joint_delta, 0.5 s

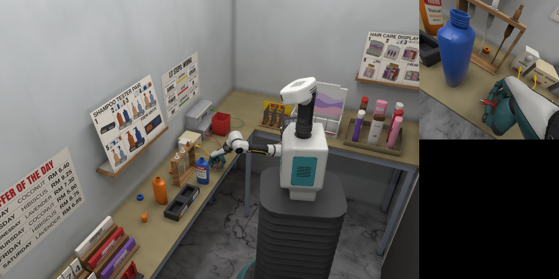R joints -8 34 124 27 -72 36, 411 -310 22, 2 24 -97, 98 -22 -4, 0, tips 18 35 106, 20 55 108, 7 44 63, -10 41 57, -22 41 51. Torso joints 366. Base. Camera 175 1184 1264, 15 -81 -57, -99 -15 -4

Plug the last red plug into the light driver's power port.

R669348458285255653499t502515492i502485490m500500500r500501499l500500500 B500500500
